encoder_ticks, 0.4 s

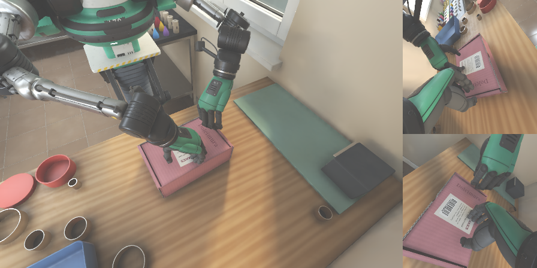R joints 88 14 -89 59 103 -69 -47, 561 6 951, 0 -22 -98, 3 98 -22, 50, tips 15 14 124, 21 80 125, 4 79 125, -12 80 122, -27 82 109. L joints 52 42 -41 103 69 -82 -30, 505 145 975, 9 18 -98, -34 93 14, 18, tips 15 -30 125, 21 -63 125, 4 -63 125, -13 -64 121, -28 -66 110. Torso joints 294. Base. Camera 807 -61 1397, -52 28 -81, 48 88 0
3054,2209,1035,2717,3220,1261,1508,50,15,14,124,21,80,125,4,79,125,-12,80,122,-27,82,109,2642,2523,1576,3215,2836,1114,1705,18,15,-30,125,21,-63,125,4,-63,125,-13,-64,121,-28,-66,110,294,0,0,2048

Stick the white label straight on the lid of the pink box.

3052,2204,1031,2710,3218,1259,1508,54,15,15,124,22,84,125,3,82,126,-13,80,121,-27,82,109,2701,2463,1545,3048,2921,1021,1544,18,15,-30,125,21,-63,125,4,-63,125,-13,-63,121,-28,-66,110,293,0,0,2048
